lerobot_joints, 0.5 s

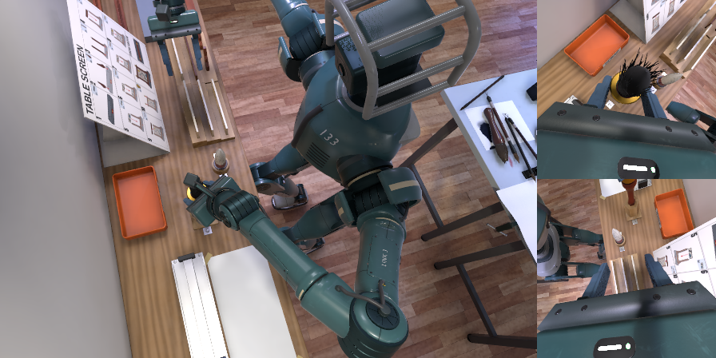R joints 142 70 -121 108 -38 80 -53, 380 -231 274, -1 61 -79, 100 0 -2, 61. L joints 135 43 -127 125 -74 32 13, 423 61 182, 32 -54 -78, -86 -51 0, 51. Torso joints 303. Base. Camera 423 352 986, -20 -32 -92, -95 30 10
{"right_j1.pos": 141.6, "right_j2.pos": 69.8, "right_j3.pos": -121.1, "right_j4.pos": 107.9, "right_j5.pos": -38.0, "right_j6.pos": 79.8, "right_j7.pos": -53.3, "right_grip.pos": 56, "left_j1.pos": 134.8, "left_j2.pos": 42.8, "left_j3.pos": -127.4, "left_j4.pos": 124.6, "left_j5.pos": -73.9, "left_j6.pos": 32.3, "left_j7.pos": 13.2, "left_grip.pos": 47, "t1.pos": 302.7, "forward.pos": 0.0, "left.pos": 0.0, "turn_left.pos": 0.0}

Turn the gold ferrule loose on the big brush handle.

{"right_j1.pos": 141.6, "right_j2.pos": 69.9, "right_j3.pos": -121.2, "right_j4.pos": 108.0, "right_j5.pos": -38.0, "right_j6.pos": 79.8, "right_j7.pos": -53.3, "right_grip.pos": 56, "left_j1.pos": 137.0, "left_j2.pos": 33.7, "left_j3.pos": -123.7, "left_j4.pos": 131.5, "left_j5.pos": -103.9, "left_j6.pos": 46.7, "left_j7.pos": 77.2, "left_grip.pos": 38, "t1.pos": 303.2, "forward.pos": 0.0, "left.pos": 0.0, "turn_left.pos": 0.0}
